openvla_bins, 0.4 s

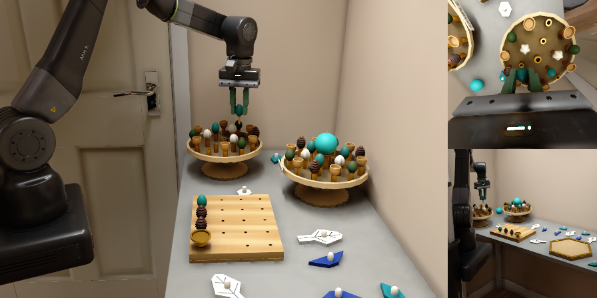R 45 -113 1198, 0 93 38, -97 -8 21, 24. Base. Camera 559, -1 -92 -39

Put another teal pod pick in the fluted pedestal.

133 128 140 128 128 128 46 128 128 128
